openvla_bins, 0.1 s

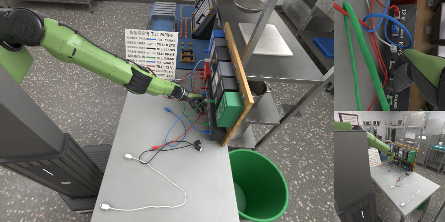R 197 6 955, 47 88 11, 81 -48 35, 2, tips 11 33 125, 16 55 126, 6 45 63, -10 43 55. Base. Camera 1628, 2 -61 -79

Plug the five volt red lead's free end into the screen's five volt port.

124 122 124 126 132 125 0 128 129 127 128 127 128 128 128 128 128 128 128 128 128 128
